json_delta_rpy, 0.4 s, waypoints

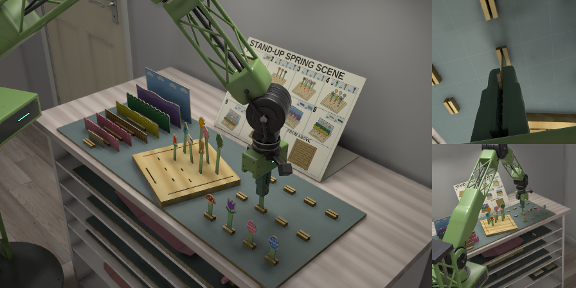R 954 27 56, -1 0 -100, -47 -88 0, 2. Base. Camera 1149 -917 806, -27 80 -53, 95 32 1

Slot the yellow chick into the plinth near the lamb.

{"arm": {"position": {"x": -17.2, "y": 5.0, "z": 70.9}, "rotation": {"roll": 0.0, "pitch": -0.1, "yaw": -0.5}, "grip": 0.00}, "base": {"forward": 0.0, "left": 0.1, "turn_left": 0.0}}
